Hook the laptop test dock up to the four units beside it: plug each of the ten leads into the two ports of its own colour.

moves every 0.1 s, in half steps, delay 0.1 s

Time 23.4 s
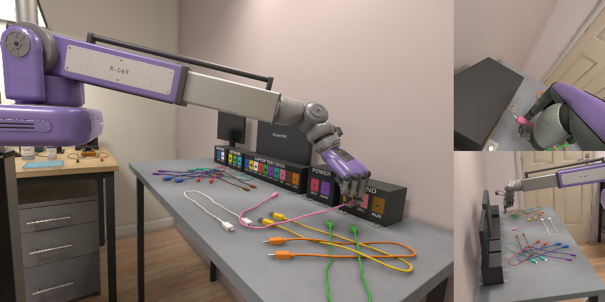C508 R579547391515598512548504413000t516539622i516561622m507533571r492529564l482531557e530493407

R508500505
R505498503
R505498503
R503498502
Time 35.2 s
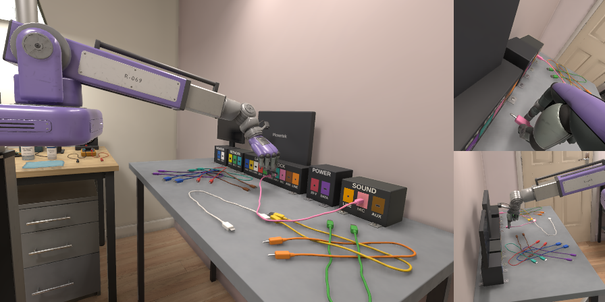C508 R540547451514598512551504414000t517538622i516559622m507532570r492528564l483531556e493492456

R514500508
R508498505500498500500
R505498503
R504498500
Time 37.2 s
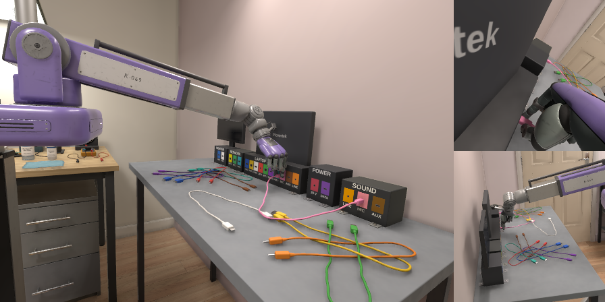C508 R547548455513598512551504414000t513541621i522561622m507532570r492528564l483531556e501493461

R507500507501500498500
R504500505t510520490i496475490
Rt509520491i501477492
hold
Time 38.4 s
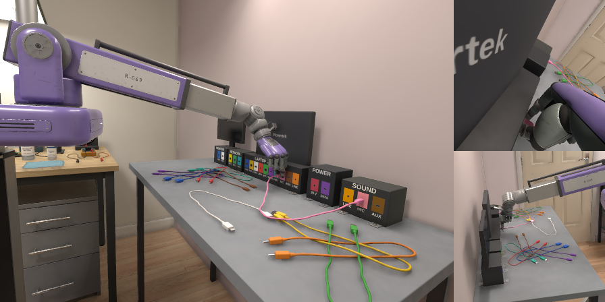C508 R548548456514598513551504414000t517539622i517560622m507532570r492528564l483531556e501493462

Rt506514494i501487496
Ri501488497
Rt505514494
hold
hold
R497500498
R495500497
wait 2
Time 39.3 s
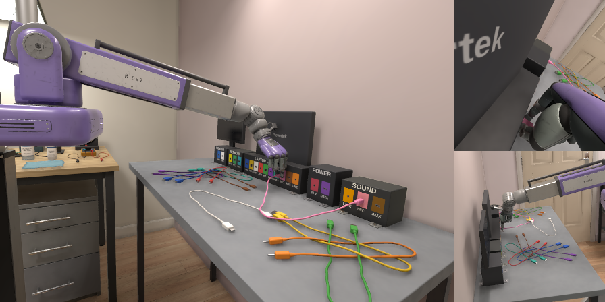C508 R548548456514598513551504414000t518539622i516560622m507532570r492528564l483531556e501493461

Rt503513495i502489497
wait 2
R498498499t501507498i500494499r500500499
R502498501t499500500i499500500r500500501l501500500
Rt500499500r499500500l499500500
R503500502i500501500r500500499l499500500
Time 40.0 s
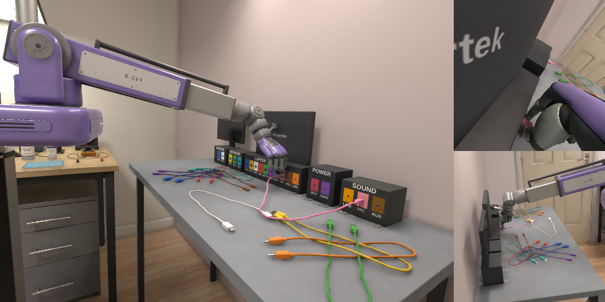C508 R548548456514598513551504414000t517538622i516561622m507532570r492528564l483531556e501493461

R502498501t501499500r500500499l500500501
R498494499t501499500i500501500l501500500
R491474492t500495500i499504501m500500501r500500501l501500501
R480456487500498500500t499494500m500500503r500500505l501499505
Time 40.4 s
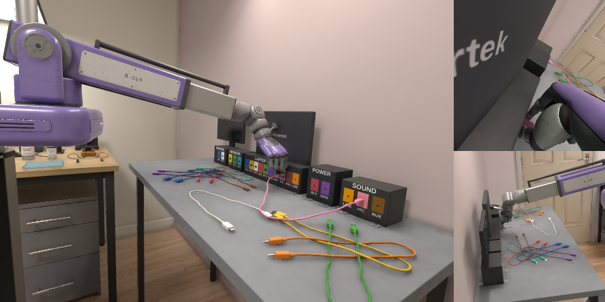C508 R548547456514598513551504414000t518536622i516563622m507532570r492528564l483531556e501493461

R454454483500490500500t498495500m500502511r499501509l500500509
R434464485500478500500t498497500m500501508r499501507l500500507
R434478499500468500500t498497500i500501500m500501508r499501505l499502509
R448490515500460500500m499503508r500501503
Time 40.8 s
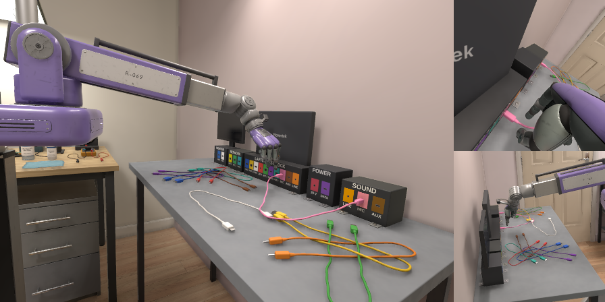C508 R538539454513598514559504419004t516531622i515566623m507533578r492529572l483530563e492486457

R461498525500456500500m499503508r500501503
R466500528500456500500r500501503
R469500530500456500500l500501502
R473500532500458500500r500501502
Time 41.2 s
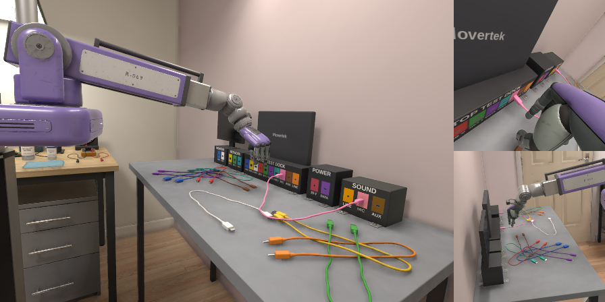C508 R530539459508598516580503441007t515529622i515566623m506536586r492530576l482532569e480485454

R476500535500458500500l501501502
R478500536500456500500
R479500537500456500500
R481500535500456500500
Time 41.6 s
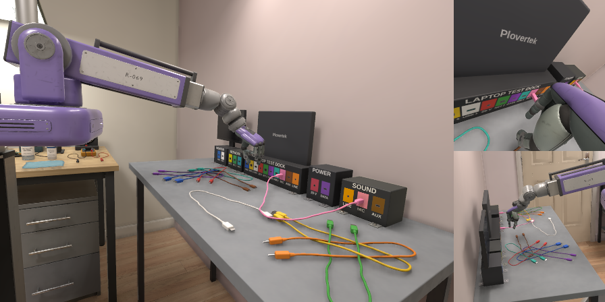C508 R525539467503598517594503467008t515529622i515566623m506536587r492531578l482533570e475485453

R479500537502456501500
R478500536503456499500
R476500535503456499500
R474500534500458500500
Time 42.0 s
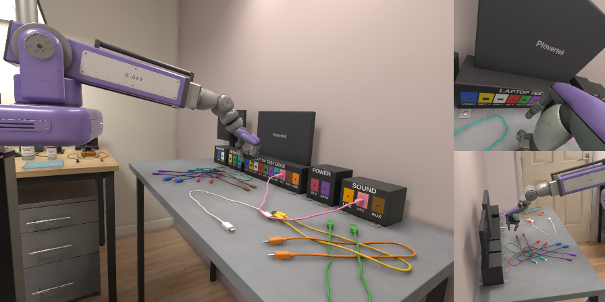C508 R521539475498598518600503498008t515529622i515566623m506536587r492531578l482533570e472485452

R474500534500458500500
R471500531500456500500
R469500530502456501500
R467500531502456501500
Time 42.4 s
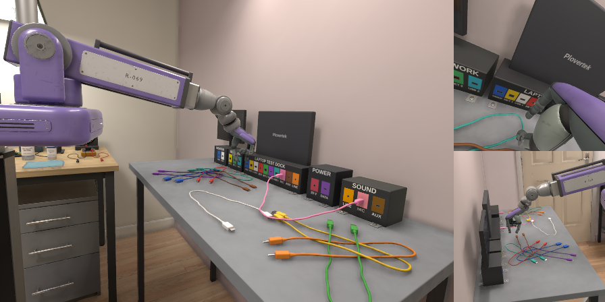C508 R515540482493599515596502528008t515529622i515566623m506536587r492531578l482533570e471485451

R465502530502456501500
R462502531500456500500
R462502531500456500500
R462502531502456501500
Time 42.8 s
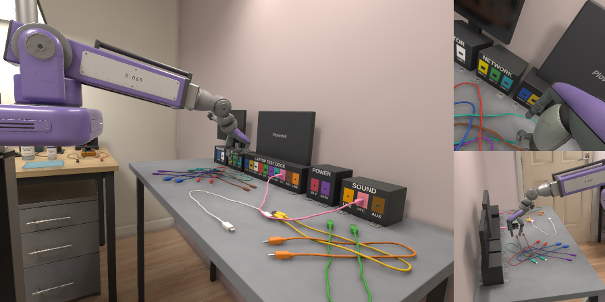C508 R508540488489599512583502555008t515529622i515566623m506536587r492531578l482533570e471486452

R460502527502456501500
R458504526500456500500
R454506525500456500500
R454508525502456501500
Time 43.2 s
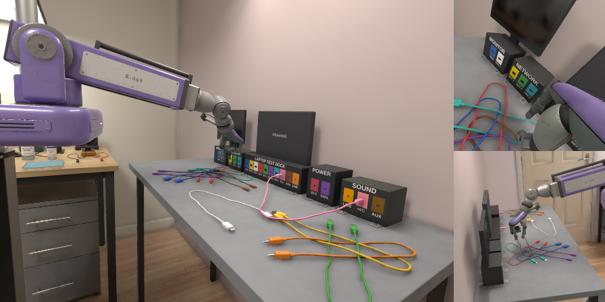C508 R500541494487599508562502578008t515529622i515566623m506536587r492531578l482533570e471486454

R452510524502458501500
R451510521500458500500
R451512521500456500500
R450512523500456500500
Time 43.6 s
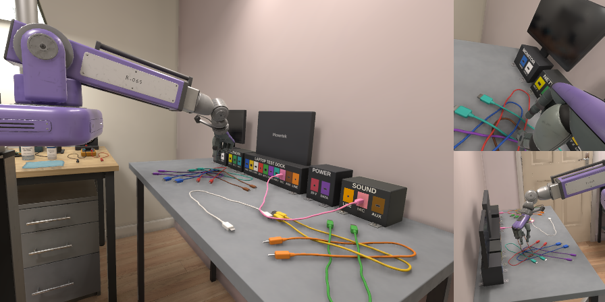C508 R490543499485599504536502593008t515529622i515566623m506536587r492531578l482533570e470488457

R452512524501456503500
R455512524501458503500
R462512523502460501500
R470510521500466500500
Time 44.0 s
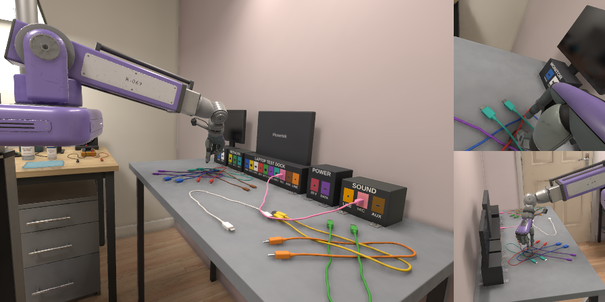C508 R481546504484599499507502600008t515529622i515566623m506536587r492531578l482533570e470491462

R478506517500474500500
R483504513500480500500
hold
R497500501
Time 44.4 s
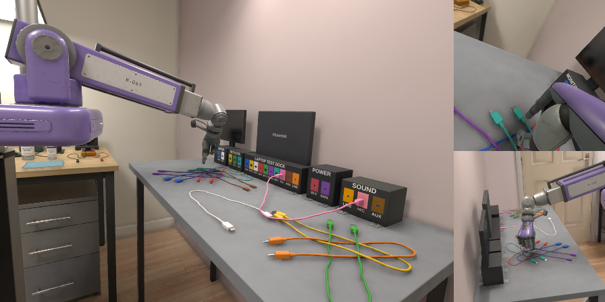C508 R476548508485599496489502599008t515529622i515566623m506536587r492531578l482533570e471492468

hold
hold
R486506496t500498500i500502500
R471516494500504500500
R460524492
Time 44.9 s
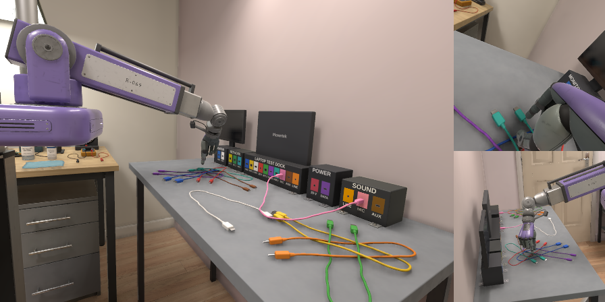C508 R475549508485599496489502599009t515528622i515567623m506536587r492531578l482533570e470493468

R458528492500504500500
R464530494500504500500
R474528493
R484524495
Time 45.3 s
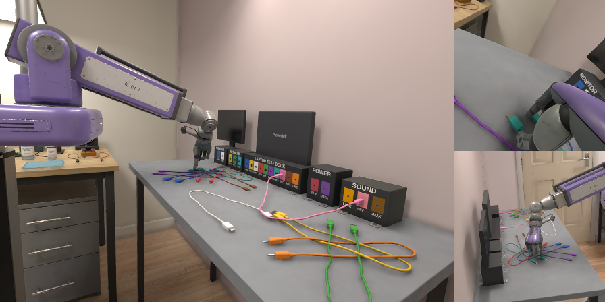C508 R467555507485599497492502600010t515527622i515568623m506536587r492531578l482533570e462497466

R492518497
hold
Rt500503500i500497500
Rt500505500i500494499
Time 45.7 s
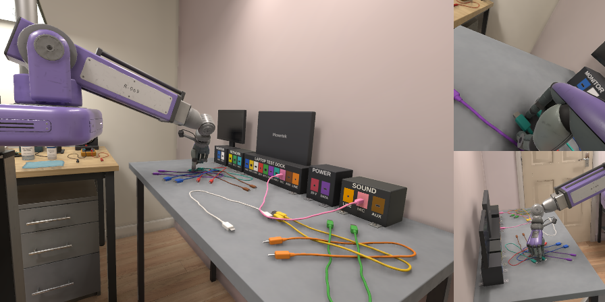C508 R465558506485599497492502600010t515527622i515568623m506536587r492531578l482533570e460500466

hold
Rt500506500
R500504500502500501500t500506500i500501500
Rt500506500
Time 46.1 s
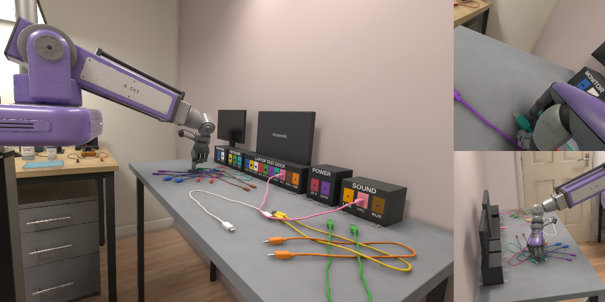C508 R465558506485599496492502600005t515529622i516563622m506536587r492531578l482533570e460500466

Rt500506499
Rt500506499
Rt500501499i500504500
Rt501508497i501497499m500500499r500500498l500500499
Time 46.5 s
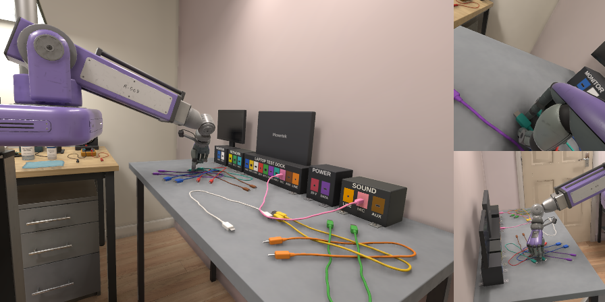C508 R465558506485599497492502600003t515533622i515565622m506536587r492531578l482533570e460500466

Rt502515495i502489498m500498496r500499496l501499496
Rt502520492i502483496
Rt502517493i502484496m500498496r500499496l502499496
Ri502484496m501498496r500499496l502500496
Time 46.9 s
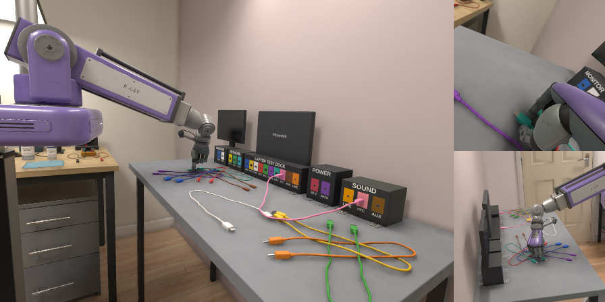C508 R465558506485599497492502600000t515537621i516564622m506535583r492531575l482532567e460500466

Rt502515494m501498496r500499496l501500496
Rm500499496r500499496l501499496
Rm500499496r500499496l500499496
Ri502484495m500499496r500499496l500500496
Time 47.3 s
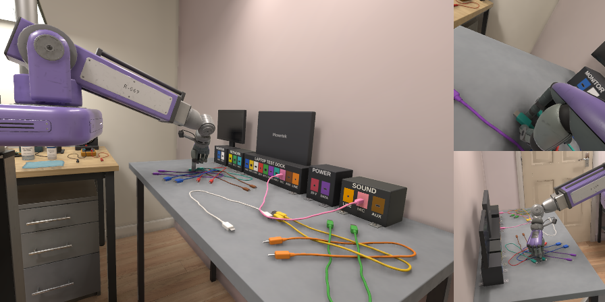C508 R465558506485599497492502600000t515537621i516564622m507533579r492530571l484531562e460500466

R501492498m500499496r500499496l500500497
R504478500500502500500m500499496r500499496l500500498
R511464505500506500500t502512495i502487497m500499496r500500496l501500498
R521454508500514500500t501506498i501493499m500500496r500500496
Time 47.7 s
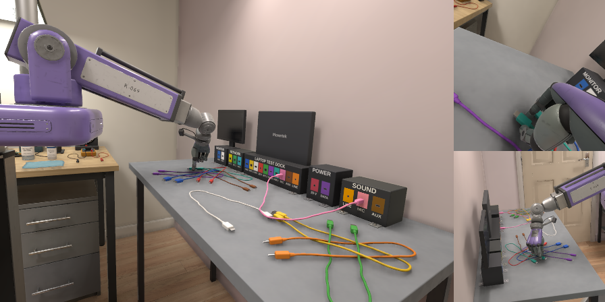C508 R466556507485599497493502600000t515537621i516564622m507532574r492528567l483531558e460499466

R530456512502524501500t502504499i501495500
R540464515502534501500t501504499m500501498
R543474515502540501500t502506499i501493499m500501498l500500501
R539480513500542500500t501509498i501491498
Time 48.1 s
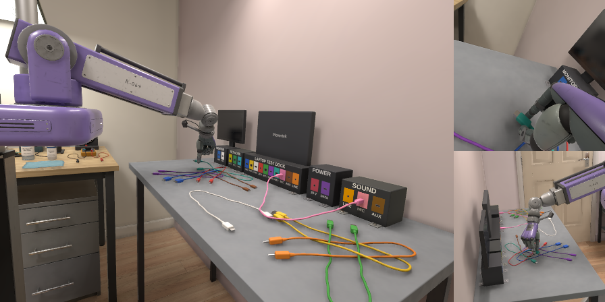C508 R472548510483599500512502599000t515536621i516564623m507532571r492528565l484531556e462492467

R534486510500540500500t502512496i501490498
R531488507501540498500t502514495i501488497
R529490506503540499500t502511496i501490498
R529492506503540499500t501508497i501492498
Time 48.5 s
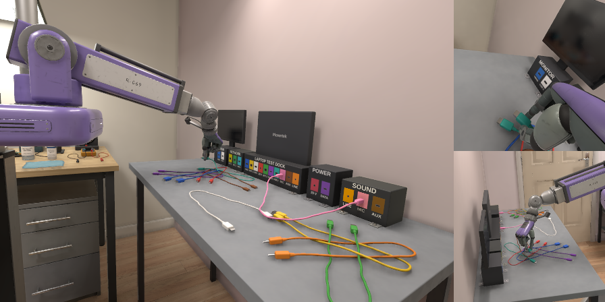C508 R480545512484599505539502592000t515537622i516564622m507533570r492528565l483531557e461490467

R527494505501540498500t501507498i501493499
R524494503500540500500
R521496504500540500500t501509497i501491498
R520498503501540498500t501507497i501493498
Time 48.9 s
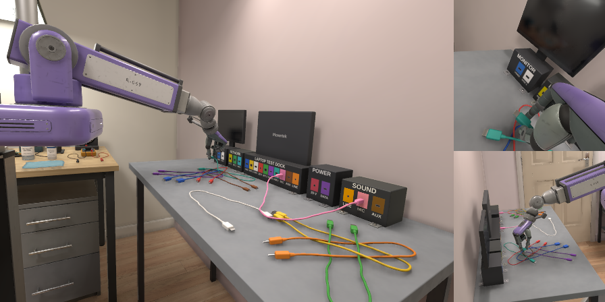C508 R485544514486598510563501577000t515536622i516564622m507533570r492528565l483531557e459489469

R518498502501540498500t501509497i501492499
R517498499501542498500t501508497i501493499
R514498500500542500500
R513498499500542500500t501507498
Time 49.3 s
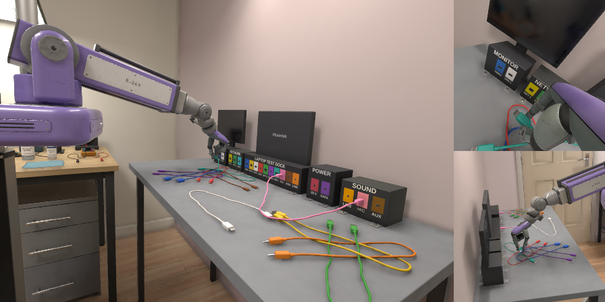C508 R489544515490598514583501556000t515537622i516564622m507533570r492528565l483531557e456489472

R514498497501540498500t501509497i501491498
R512498496501540498500t502512496i502489498
R509498494502540501500t501510496i501491498
R507498493502542501500t501508497i501494499
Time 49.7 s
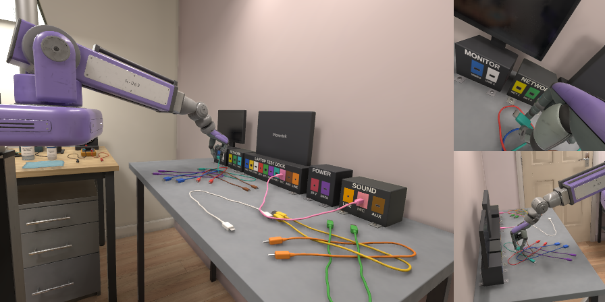C508 R492544514494598517595500531000t515537622i516564622m507533570r492528565l483531557e453489476

R507498488501542498500t501510496i501492498
R506498487501542498500t501508497i501494499
R502500485500540500500
R502500485500540500500
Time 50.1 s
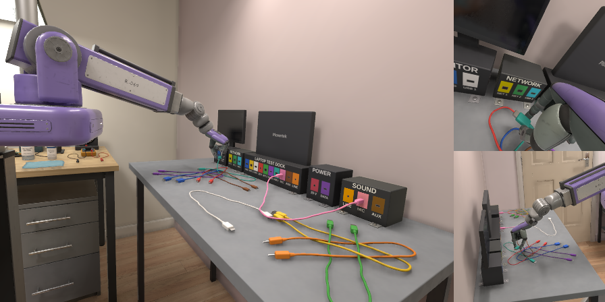C508 R493544512500598519600500502000t515537621i516564623m507533570r492528565l483531557e450490480

R502498482500540500500t501507498
R501498479500542500500
R501498479500540500500
R503500483500540500500
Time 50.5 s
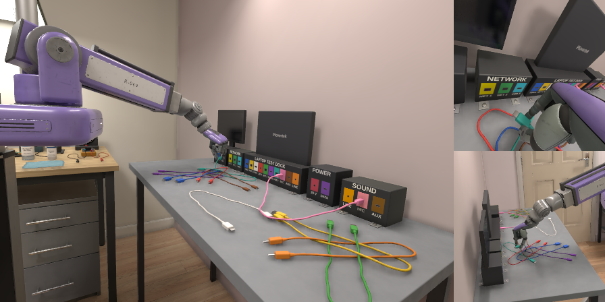C508 R494544509505598518597500474000t515536622i516564622m507533570r492528565l483531557e448490484

R506500487500540500500
R509500489498540499500
R513500491498540499500
R515502495500540500500
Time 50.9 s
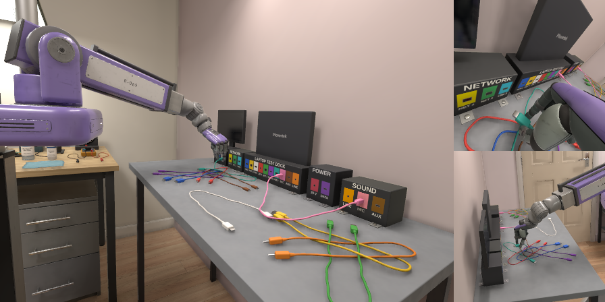C508 R495544506510598516586499448000t515536622i516563622m507533570r492528565l483531557e449490489

R514502497500538500500
R513502499500536500500t502508497
R513502499498530499500
R510502499500522500500
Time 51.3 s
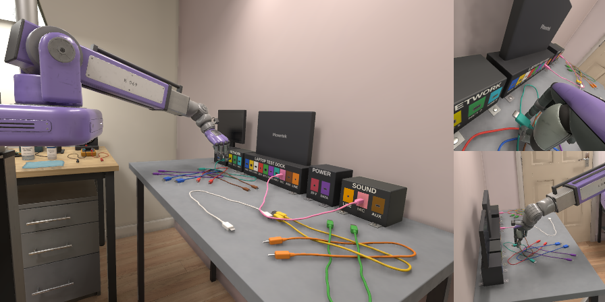C508 R498545506514598513569499428000t515536622i516563622m507533570r492528565l483531557e454491497

R506500499500514500500
hold
R501498498
hold
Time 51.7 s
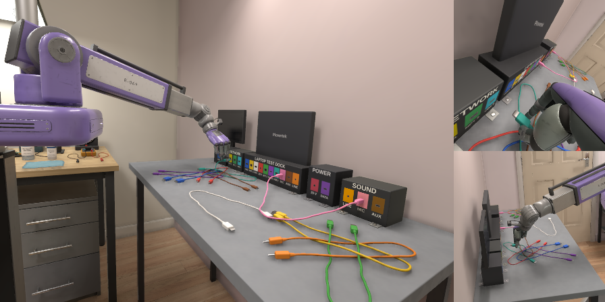C508 R499545506516598511563499422000t516536622i516564622m507533570r492528565l483531557e456492500

hold
R510502506499500502500
R524504515496500502500
R533508523495500504500
R535508524493500503500
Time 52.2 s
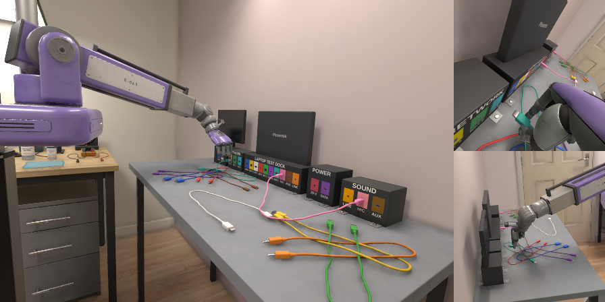C508 R503546508514598510563498422000t516536622i516564622m507533570r492528565l483531557e459492502

R531506519
R524504515497500501500
R515502510
R511500505
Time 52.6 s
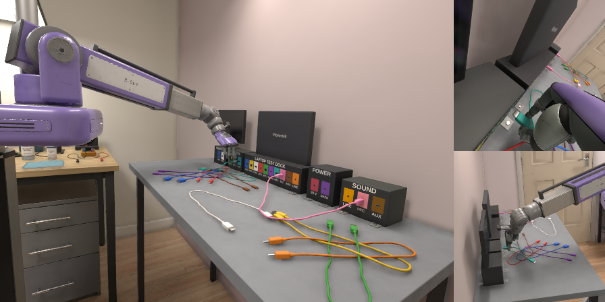C508 R508548512513599507563497422000t516536622i516564622m507533570r492528565l483531557e466494508

R506498501
R504496500
R503496502
R505498503
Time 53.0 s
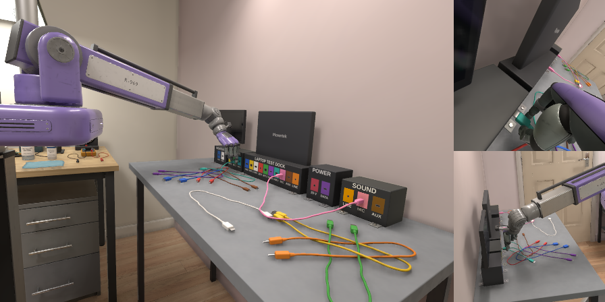C508 R509548513513599507563497422000t515536622i516564622m507533570r492528565l483531557e467494510

R504498500
R503498499t501510497i501491498
R500498500500500500500t501512496i501489498
R500498500t502513495i502487497
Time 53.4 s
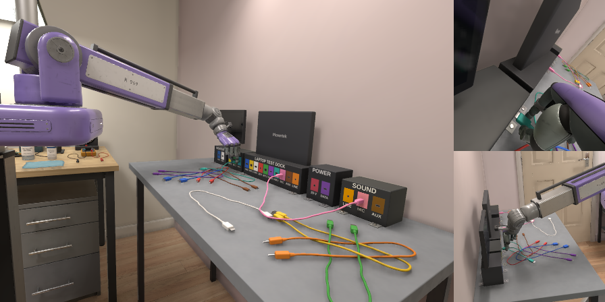C508 R510548513513599507563497422000t515537622i515564622m507533570r492528565l483531557e468494510

Rt502514494i502484496
Rt503523489i504475492m500500501r499501499
Rt505528485i506469488
R501498498506500494500t504530485i506467487r500501498
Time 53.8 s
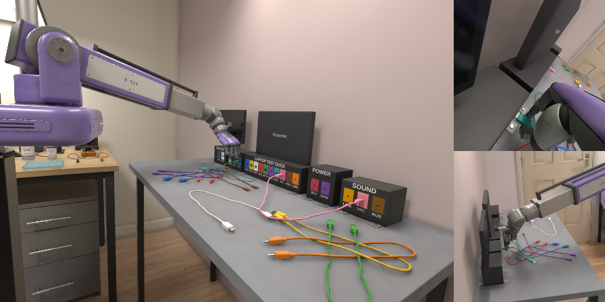C508 R510548513513599506563497422000t515538621i515564622m507533570r492529565l483531557e468494510

R498498496514500485500m500500499r500500498
R497498498521500478500
R497500498522500476500t505530484
R498500499517500480500
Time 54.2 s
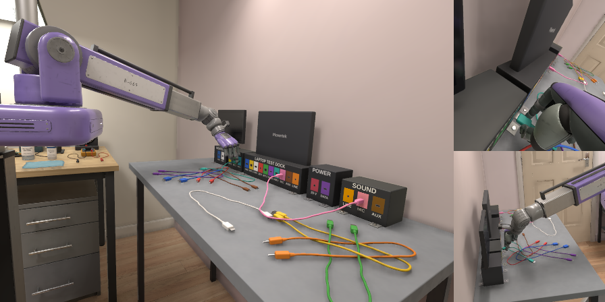C508 R510548513523596516562498422000t514539621i516564622m507533570r492529564l483531557e464495507

R502498504511502490500
R507498507
R510498511503504499500
R510498511502504501500
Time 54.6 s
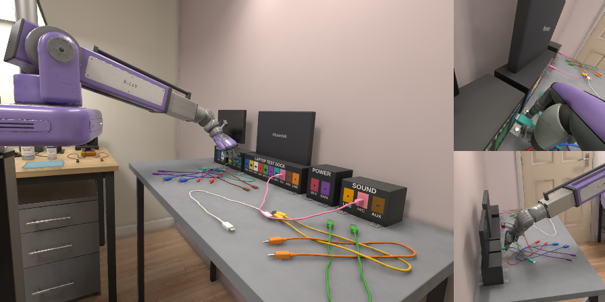C508 R511548514529593521561499420000t513539621i515564622m507533570r492529564l483531557e461497504

R511498512502504501500
R511500509500504500500t507528485
R511498509
R511500509501500498500
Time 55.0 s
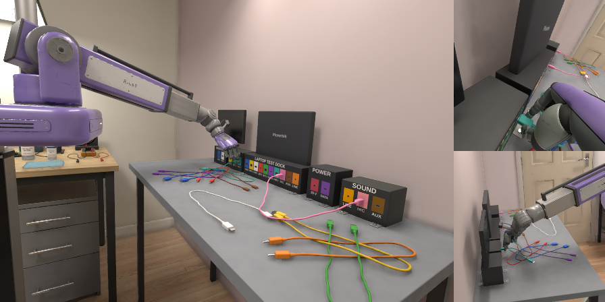C508 R512548515529593520557499418000t512539621i515564623m507533570r492529564l483531557e463497506

R511500509
Rt510528485i506467487
Rt508529484
hold
R508500505t508527486i506469489
R503500502t508523489i505474491
R498500496t507520491i504477493
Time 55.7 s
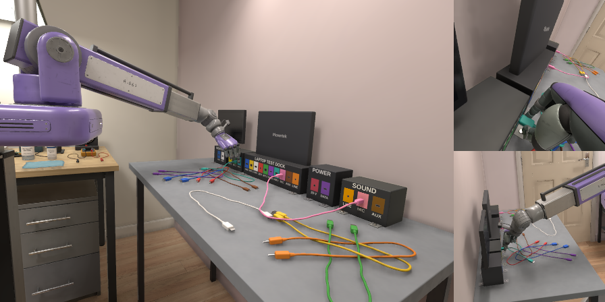C508 R512548515530593520557499418000t510540621i515565623m507533570r492529564l483531557e464497507

R494500494t506518492i502479494
R494500491t504516493i497481494
Rt504513495i500485496
Rt503514494i502485496
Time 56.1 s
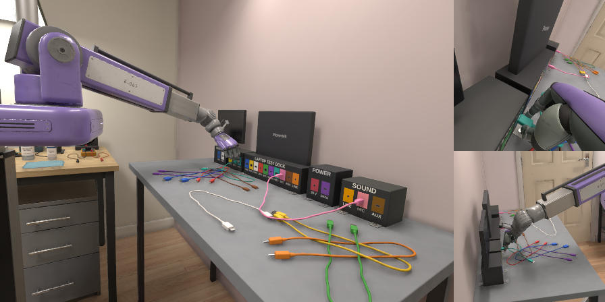C508 R512548515530593520557499418000t513539621i515565623m507533570r492529564l483531557e462497506

R496498495
Ri502486497
hold
Rt500507498i501493499r500500499
